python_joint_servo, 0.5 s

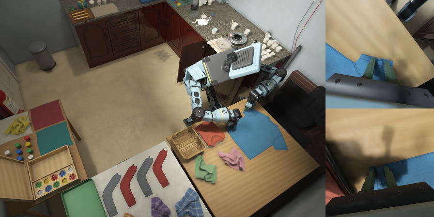R joints 122 32 -91 104 87 -88 69, 504 -119 774, 0 1 -100, -5 100 1, 27. L joints 132 40 -104 126 89 -80 120, 414 144 774, 1 0 -100, -57 82 0, 26. Torso joints 277. Base. Camera 1033 -1070 2361, -50 27 -83, 44 90 3
right.servo_j([2.126, 0.560, -1.588, 1.819, 1.517, -1.532, 1.206])
right.gripper.move(0.027)
left.servo_j([2.308, 0.690, -1.811, 2.192, 1.549, -1.388, 2.099])
left.gripper.move(0.026)
torso.move(0.277)
base.move(0.000, 0.000, 0.000)

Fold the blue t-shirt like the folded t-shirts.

right.servo_j([2.119, 0.558, -1.592, 1.813, 1.514, -1.529, 1.203])
right.gripper.move(0.021)
left.servo_j([2.303, 0.689, -1.812, 2.181, 1.555, -1.387, 2.088])
left.gripper.move(0.021)
